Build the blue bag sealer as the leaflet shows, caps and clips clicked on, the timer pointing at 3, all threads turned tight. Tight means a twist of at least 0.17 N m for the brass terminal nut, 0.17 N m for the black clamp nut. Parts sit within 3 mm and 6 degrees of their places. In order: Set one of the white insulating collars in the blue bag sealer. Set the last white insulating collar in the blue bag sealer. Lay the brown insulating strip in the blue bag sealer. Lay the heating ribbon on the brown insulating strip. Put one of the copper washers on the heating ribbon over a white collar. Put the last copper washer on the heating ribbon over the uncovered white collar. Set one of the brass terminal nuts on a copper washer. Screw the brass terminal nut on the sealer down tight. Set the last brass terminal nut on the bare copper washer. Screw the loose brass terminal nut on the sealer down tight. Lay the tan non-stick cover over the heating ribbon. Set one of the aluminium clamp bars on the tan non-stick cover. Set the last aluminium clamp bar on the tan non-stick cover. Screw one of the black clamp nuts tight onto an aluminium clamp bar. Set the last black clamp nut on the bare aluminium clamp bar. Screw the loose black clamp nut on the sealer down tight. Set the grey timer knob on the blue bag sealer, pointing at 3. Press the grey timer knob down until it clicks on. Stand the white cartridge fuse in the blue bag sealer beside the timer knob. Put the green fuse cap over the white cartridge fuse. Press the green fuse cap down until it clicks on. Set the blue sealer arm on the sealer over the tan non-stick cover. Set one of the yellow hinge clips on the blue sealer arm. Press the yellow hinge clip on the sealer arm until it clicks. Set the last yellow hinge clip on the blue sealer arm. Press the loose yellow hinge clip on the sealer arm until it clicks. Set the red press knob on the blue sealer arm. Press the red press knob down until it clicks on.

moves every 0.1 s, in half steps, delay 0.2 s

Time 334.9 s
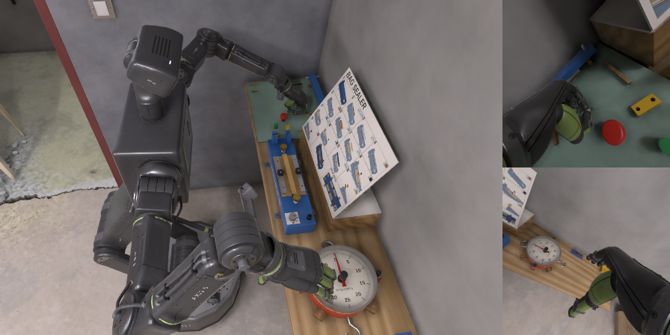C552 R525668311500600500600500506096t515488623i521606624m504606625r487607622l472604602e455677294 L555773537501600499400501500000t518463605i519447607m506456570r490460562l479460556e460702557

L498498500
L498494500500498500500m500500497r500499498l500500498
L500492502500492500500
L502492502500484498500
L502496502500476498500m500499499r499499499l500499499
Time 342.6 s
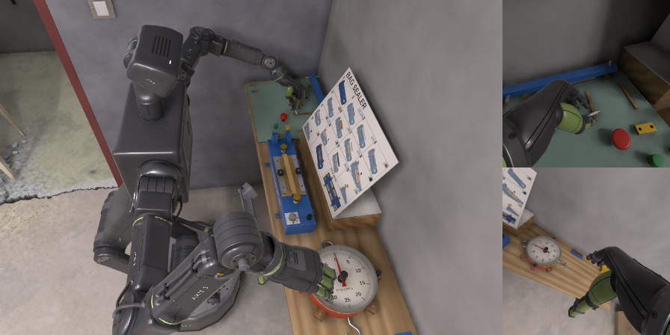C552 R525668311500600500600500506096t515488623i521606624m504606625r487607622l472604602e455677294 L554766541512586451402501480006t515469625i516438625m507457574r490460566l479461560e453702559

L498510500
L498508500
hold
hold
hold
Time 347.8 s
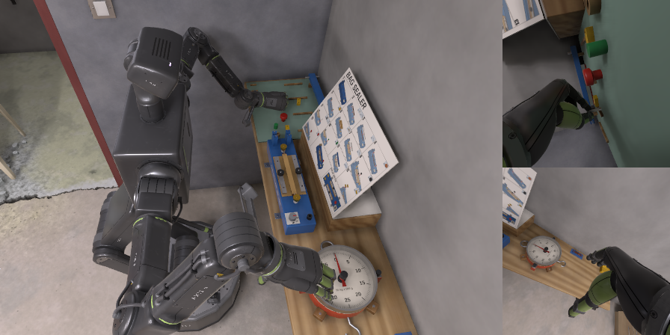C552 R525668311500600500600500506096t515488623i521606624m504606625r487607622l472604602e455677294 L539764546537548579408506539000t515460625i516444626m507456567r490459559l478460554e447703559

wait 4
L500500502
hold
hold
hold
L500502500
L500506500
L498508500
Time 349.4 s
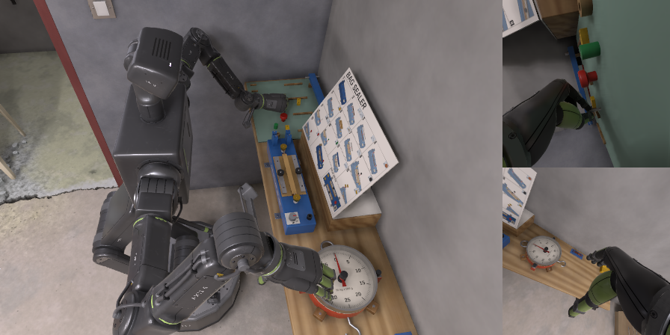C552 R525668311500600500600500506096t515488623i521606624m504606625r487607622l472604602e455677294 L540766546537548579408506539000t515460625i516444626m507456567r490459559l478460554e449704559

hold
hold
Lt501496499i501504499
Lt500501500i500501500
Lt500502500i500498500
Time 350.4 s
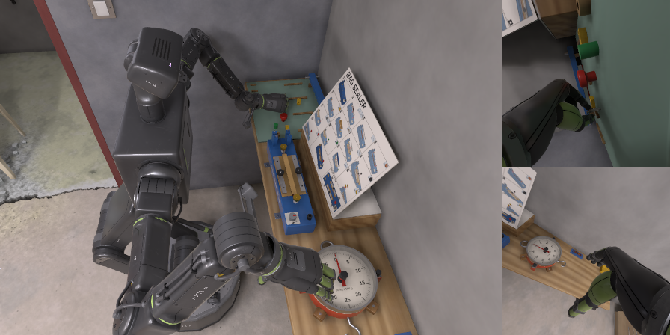C552 R525668311500600500600500506096t515488623i521606624m504606625r487607622l472604602e455677294 L540767546537549579408506539005t515467624i515438625m507457568r490459560l478460554e449704559

Lt500499500i500501500r500501503
Lr500500502l500500502
Lm500499502r500500502
Lr500499502l501501503
hold
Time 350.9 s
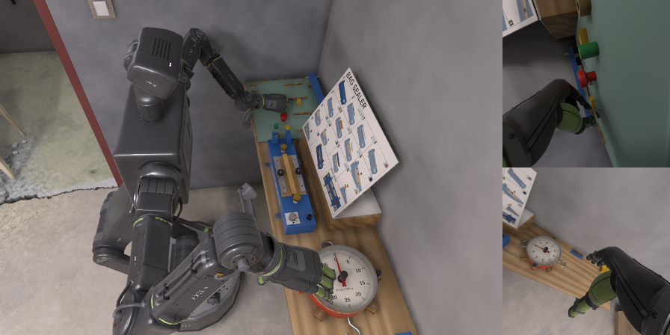C552 R525668311500600500600500506096t515488623i521606624m504606625r487607622l472604602e455677294 L540767546537548579408506539004t515468624i515438626m507458572r490460564l478460557e449704559

Lm499499501
hold
hold
hold
hold
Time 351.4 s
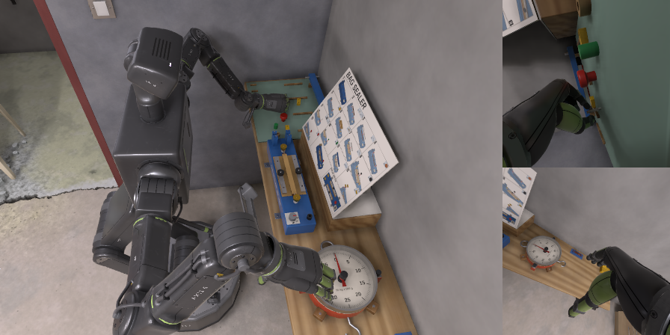C552 R525668311500600500600500506096t515488623i521606624m504606625r487607622l472604602e455677294 L540767546537548579408506539005t515468624i515438625m506456574r490460566l479461559e449704559

hold
hold
hold
hold
hold
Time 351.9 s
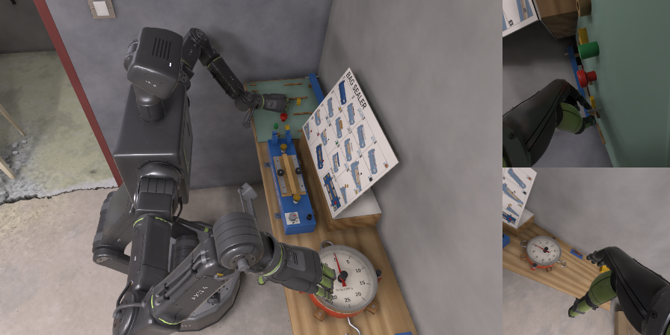C552 R525668311500600500600500506096t515488623i521606624m504606625r487607622l472604602e455677294 L540767546537548579408506539005t515468624i515438625m506456574r490460566l479461559e449704559

hold
hold
hold
hold
hold
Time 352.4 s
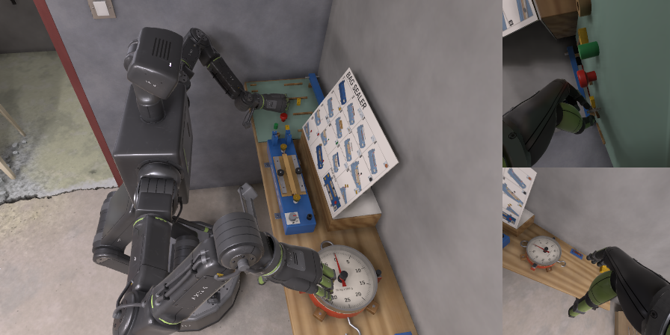C552 R525668311500600500600500506096t515488623i521606624m504606625r487607622l472604602e455677294 L540767546537548579408506539005t515468624i515438625m506456574r490460566l479461559e449704559

hold
hold
hold
L500496502492504506500t500504500i499496500
L500492504481508509500
L500490504477508511500i500497500
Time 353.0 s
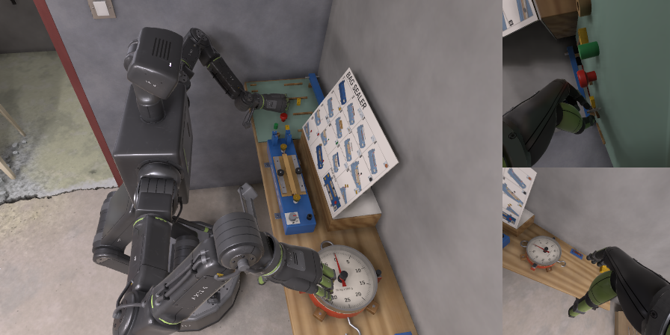C552 R525668311500600500600500506096t515488623i521606624m504606625r487607622l472604602e455677294 L540767546537548579408506539005t515468624i515438625m506456574r490460566l479461559e449704559

L498490504477508513500
L498492504477508513500
L500492504477508513500
L502494504477508513500
L500496504477508513500
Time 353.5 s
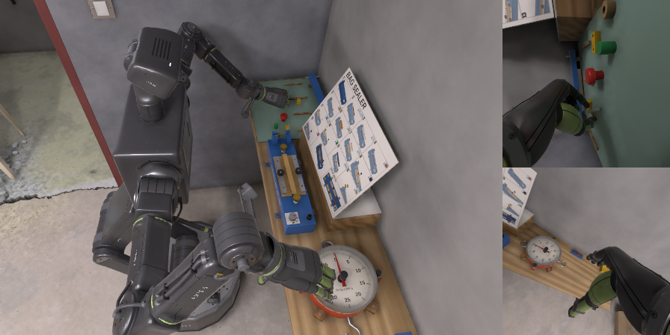C552 R525668311500600500600499506096t515488623i521606624m504606625r487607622l472604602e455677294 L540766546536566565411505545010t515472624i515435625m506456574r490460566l479461559e442698560

L500496504477510513500
L502496504479510513500
L500498504479508515500
L500500504479508515500
L502500504479508515500
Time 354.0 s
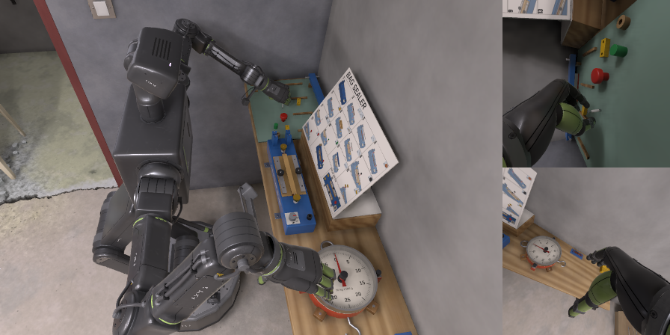C552 R525668311500600500600499506096t515488623i521606624m504606625r487607622l472604602e455677294 L540765547532582547414504552011t515472624i515435625m506456574r490460566l479461559e439695560

L502502502479508517500
L502502502479508517500
L502502500481508515500
L500500498487506509500
hold
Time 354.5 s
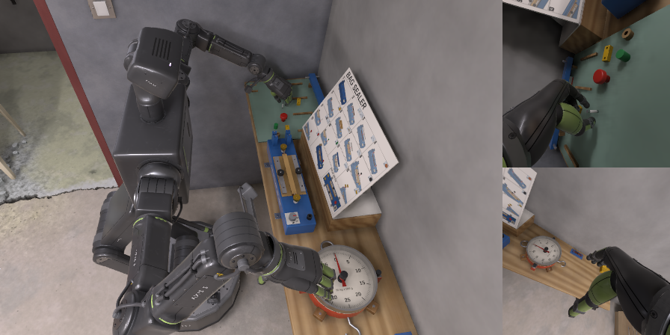C552 R525668311500600500600499506096t515488623i521606624m504606625r487607622l472604602e455677294 L540766547522593528418502557011t515472624i515435625m506456574r490460566l479461559e441696560

hold
hold
hold
Lt500494500i500505500
hold
Li500505500
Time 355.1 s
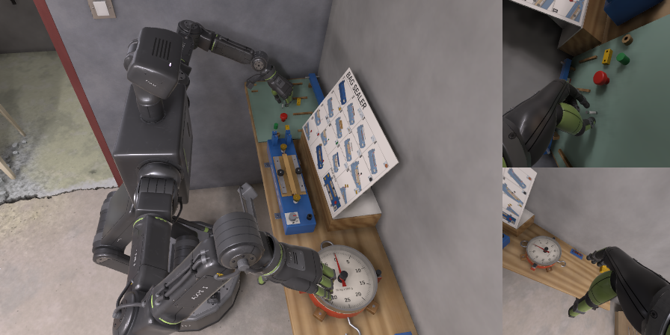C552 R525668311500600500600500506096t515488623i521606624m504606625r487607622l472604602e455677294 L540766547519596522420502559011t515472624i515435625m506456574r490460566l479461559e443696560

Lt500495500i500505500
Lt500496500i500505500
Lt500496500i500506500
Lt500495500i501506500
Lt500498499i500503499
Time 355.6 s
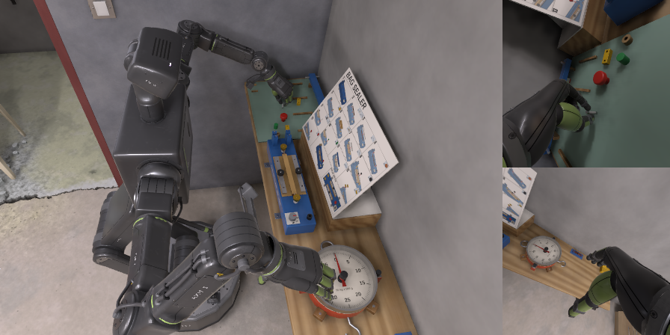C552 R525668311500600500600500506096t515488623i521606624m504606625r487607622l472604602e455677294 L540766547519596522420502559000t515464624i516443626m506456574r490460566l479461559e443696560

Lt501494498i501506497m500500498r500500498l500500499
Lm500500497r500500497l500500497
Lt501490497i501508497
Lt501490498m500500497r500500497
Lt501491498m500500497r500500497l500500498
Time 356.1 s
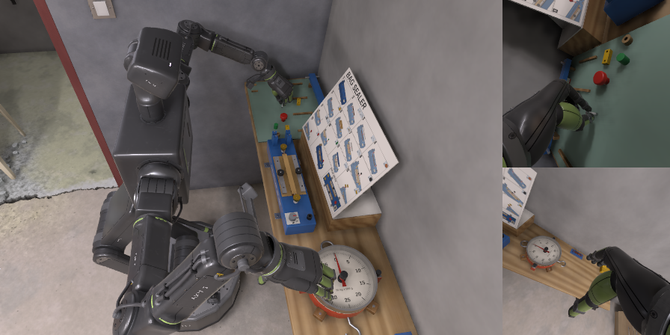C552 R525668311500600500600500506096t515488623i521606624m504606625r487607622l472604602e455677294 L540766547519596522420502559000t515463624i516446626m506456573r490460565l479461558e443696560

hold
Lt502492498m501500497r500499498l500499498
hold
L498492500
L498486502m500500498r499499498l500500499
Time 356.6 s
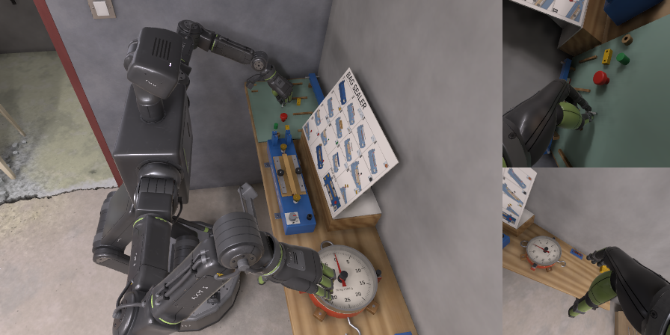C552 R525668311500600500600500506096t515488623i521606624m504606625r487607622l472604602e455677294 L540766547519596522420502559000t514461625i516445626m506456569r490460561l479460555e443696560

L500478502496502494500
L498474500493502490500
L496476502492502492500
L498482502494502494500
L500490502498500496500
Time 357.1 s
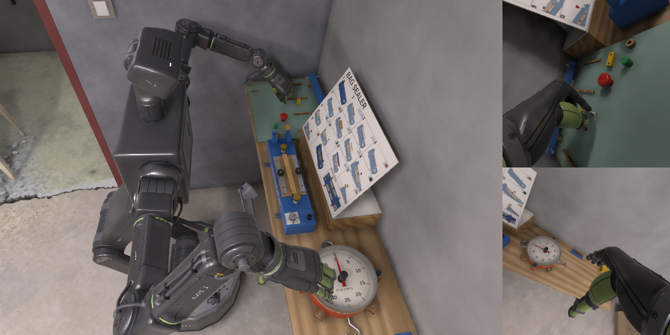C552 R525668311500600500600500506096t515488623i521606624m504606625r487607622l472604602e455677294 L540762547522595520420506560000t514461625i516445626m507456566r490458559l478460554e440695560

L500496500
hold
hold
hold
L498506500
L498512500
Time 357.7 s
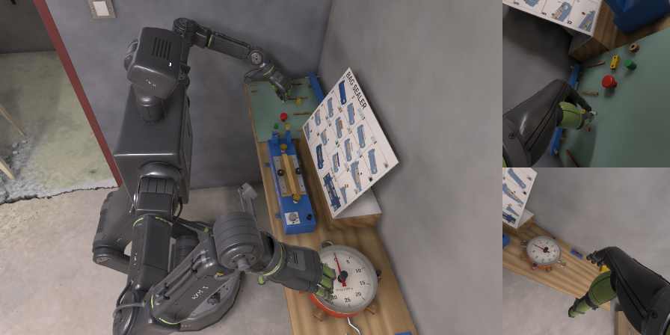C552 R525668311500600500600500506096t515488623i521606624m504606625r487607622l472604602e455677294 L540760547525595518421510560000t514461625i516445626m507456566r490458558l478460553e439694560

L498518500
L500520500
L500516500
L498512500
L498508500
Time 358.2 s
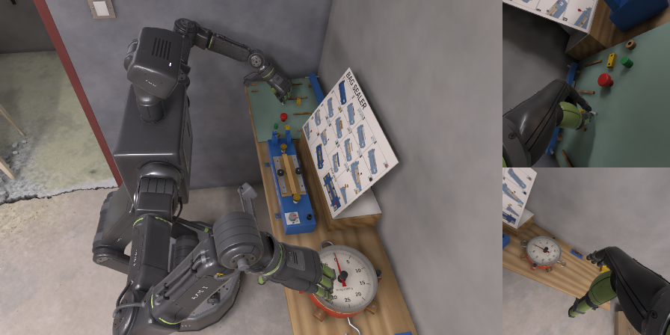C552 R525668311500600500600499506096t515488623i521606624m504606625r487607622l472604602e455677294 L540764547525595518421510560000t514461625i516445626m507456566r490458558l478460553e440695560

L500506500
hold
hold
hold
Lt501496499i500504499
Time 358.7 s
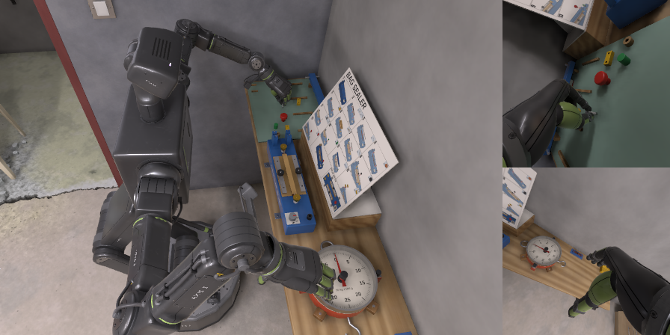C552 R525668311500600500600499506096t515488623i521606624m504606625r487607622l472604602e455677294 L540766547525595518421510560000t514461625i516445626m507456566r490458558l478460553e441696560

Lt500499500i500501500
Lt500502500i500498500
Lt500504500i500496500
Lt500507499i499493499m500500502r500500502l500500501
Lt501506499m500502504r500500503l500500502
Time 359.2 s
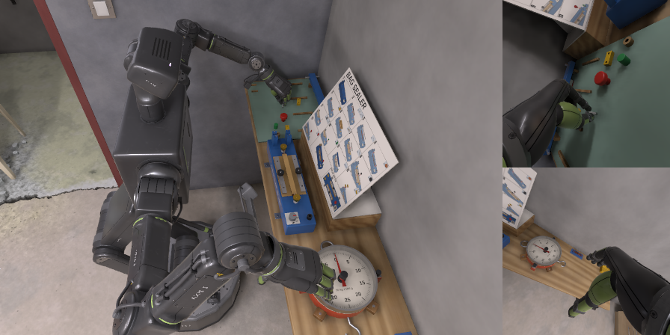C552 R525668311500600500600499506096t515488623i521606624m504606625r487607622l472604602e455677294 L540766547525595518421510560000t514463625i516444626m507456566r490458558l478460553e440696560

Lt501503499i500497499m500502504r500500504
Lt501500500m500502504l500500502
Lm500500502r500500502
Lm500500502r500500502l500500502
Lm500499502r500500502
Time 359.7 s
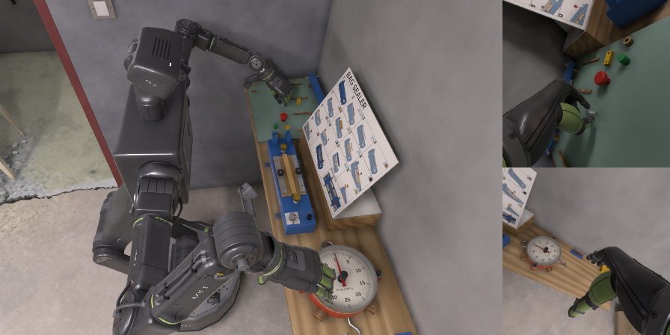C552 R525668311500600500600500506096t515488623i521606624m504606625r487607622l472604602e455677294 L540766547525595518421510560005t515468624i516438625m507458571r490458562l478460556e440696560

Ll501500502
Lr500501501
Lm499499502r500501501
L502496502l500501501
Lr500501501
hold
L500498500
Ll501500500
hold
Lt500495500i500504500
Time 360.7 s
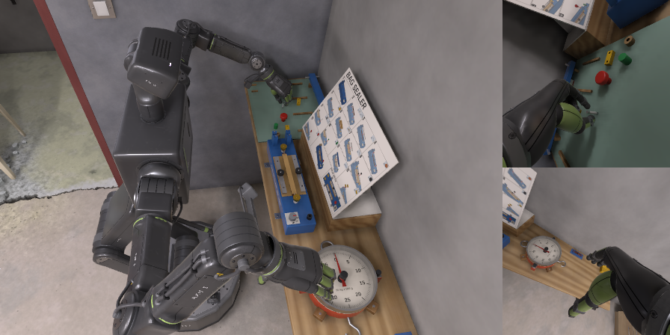C552 R525668311500600500600500506096t515488623i521606624m504606625r487607622l472604602e455677294 L541766547525595518421510560005t515468624i516438625m506457574r490460566l478461559e441696560

hold
Lt500495500i500504500
Lt500495500i500504500
Lt500496500i500504500
Lt500499500
Lt500496498i500504498m500500499r500500499
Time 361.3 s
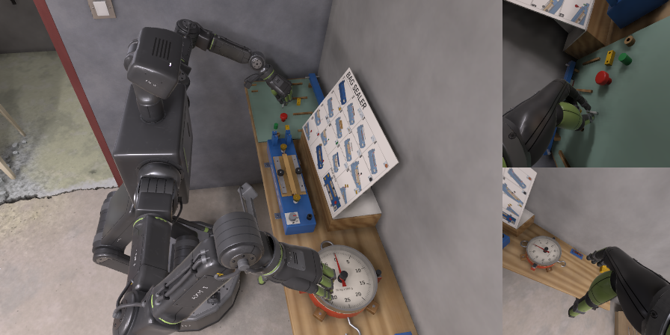C552 R525668311500600500600500506096t515488623i521606624m504606625r487607622l472604602e455677294 L541766547525595518421510560000t515462625i516443626m506456574r490460566l479461559e441696560

Lt501494498i501505498m500500497r500500497l500500498
Lt501492498i501506498
Lm500500497r500500497l501500497
Lm500500497r500500497
Lm500500497l501499498
hold
